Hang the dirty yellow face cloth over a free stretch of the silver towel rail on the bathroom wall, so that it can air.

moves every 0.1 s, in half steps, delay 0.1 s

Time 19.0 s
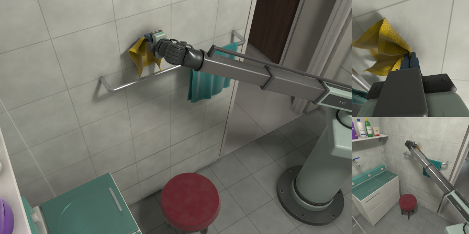C549 R476694526451527583486404523007e526688484

R520588465476500485500
R522586462476500485500
R525570461481500489500
R526554457487500491500
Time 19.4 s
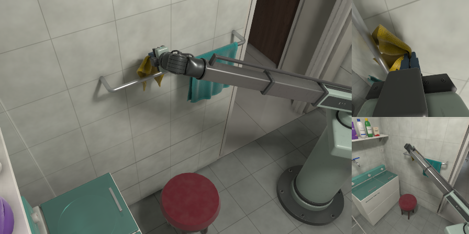C549 R480712519454545577477410538007e528696481

R529540452
R529532449
R528532454
R524540459498500499500
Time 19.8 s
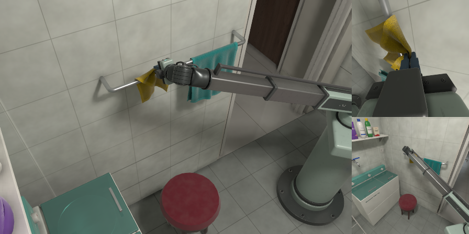C549 R486721509456549575475413542007e533702473

R519548469
R511556481
R503562495498500499500
R495558507
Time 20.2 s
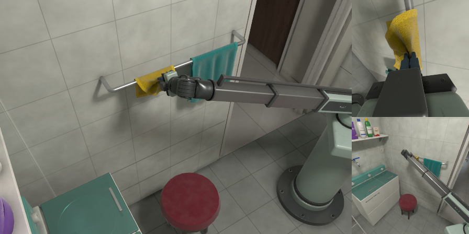C549 R489732503456549575475413542007e537711467

R491550516
R490538515
R495518511
R498506503
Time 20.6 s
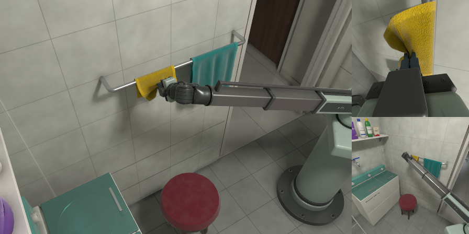C549 R488741505456549575475413542007e536720470

hold
hold
hold
hold
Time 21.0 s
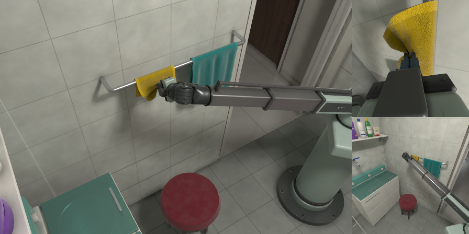C549 R487741506456550575475413543007e536721470

hold
hold
hold
hold
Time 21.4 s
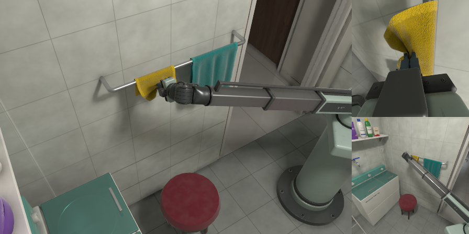C549 R488741506456550575475413543007e536721470

hold
hold
hold
hold
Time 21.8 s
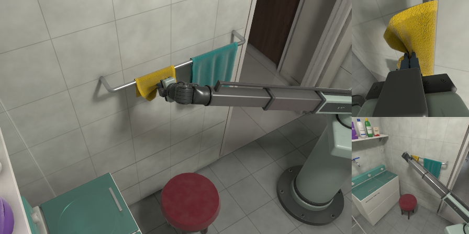C549 R488741506456550575475413543007e536721470

R500500500
hold
hold
hold
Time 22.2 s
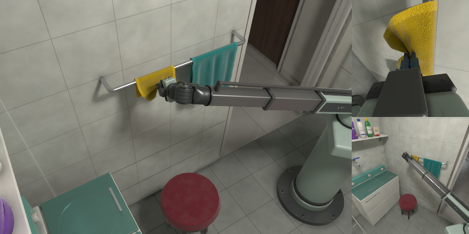C549 R488741506456550575474413543007e536721470

hold
hold
hold
hold
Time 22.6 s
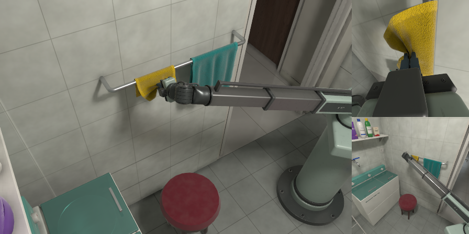C549 R488741506456550575474413543007e536721470

hold
hold
hold
hold
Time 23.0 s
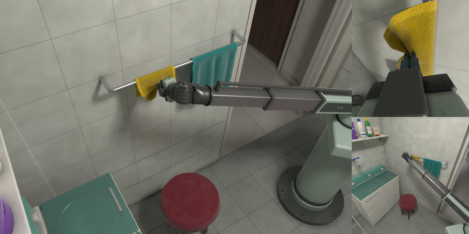C549 R488741506456550575474413543007e536721470

hold
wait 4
R500500500500500500528
hold
hold
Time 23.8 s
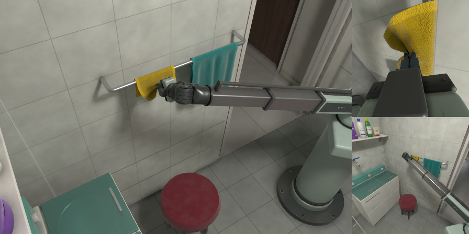C549 R488741506456549575475413542007e536721470

hold
hold
hold
R500500500500500500507
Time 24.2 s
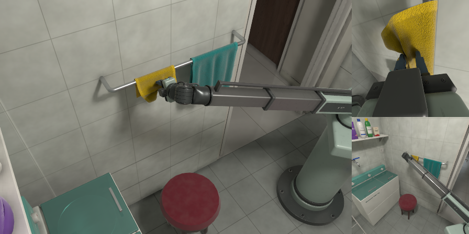C549 R488741506456549575475413542033e536721470

R507502490
R517504473500500500510
R528504454
R534504441500500500520
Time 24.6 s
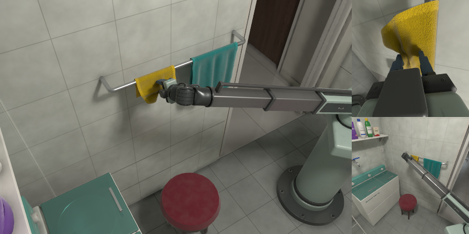C549 R489742503456550575474413542049e537721468

R541502431
R548500421500500500526
R548496419
R545496426500500500517
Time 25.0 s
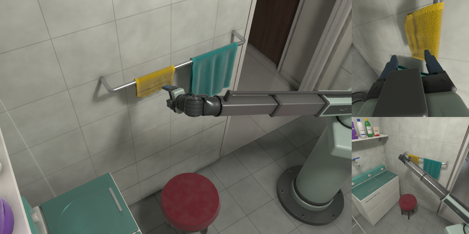C549 R498742488456549575475413542077e545722455

R538496436
R529496452
R516498470
hold
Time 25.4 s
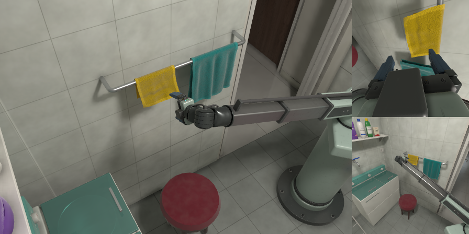C549 R506741475456549575475413542094e553721443

hold
hold
hold
hold
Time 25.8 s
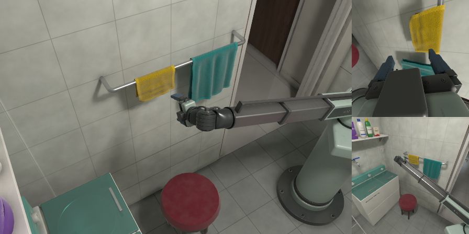C549 R507741473456549575475413542094e553721441

hold
hold
hold
hold
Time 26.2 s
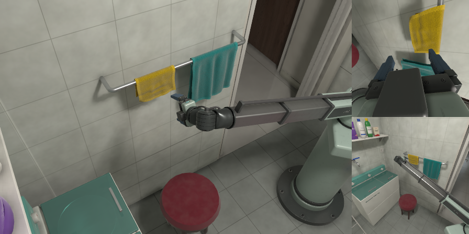C549 R507741474456549575475413542094e553721441

hold
hold
hold
hold
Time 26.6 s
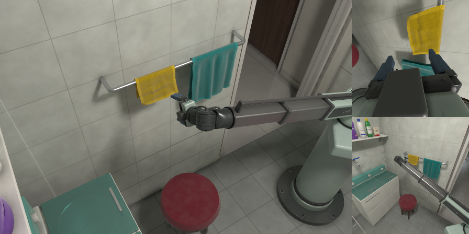C549 R507741474456549575475413542094e553721441

hold
hold
hold
hold
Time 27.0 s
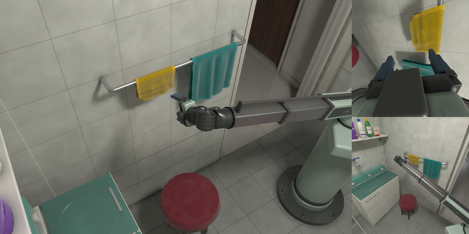C549 R507741474456549575475413542094e553721441

hold
hold
hold
hold
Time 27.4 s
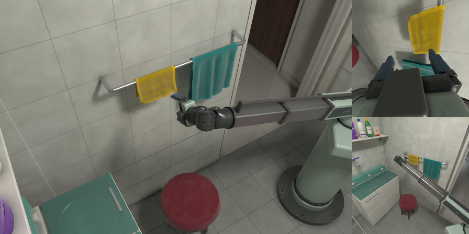C549 R507741474456549575475413542094e553721441

hold
hold
hold
hold
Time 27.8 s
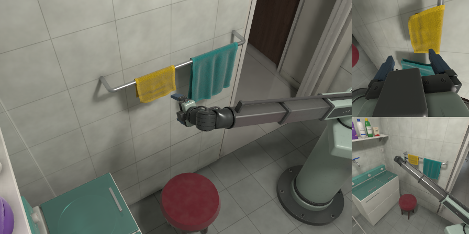C549 R507741474456549575475413542094e553721441

hold
hold
hold
hold
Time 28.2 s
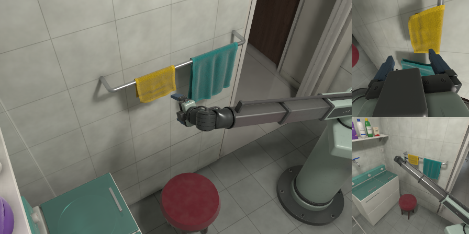C549 R507741474456549575475413542094e553721441

hold
hold
hold
hold
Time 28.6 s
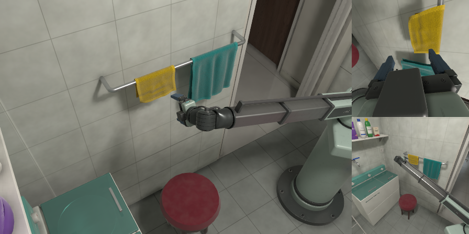C549 R507741474456549575475413542094e553721441

done
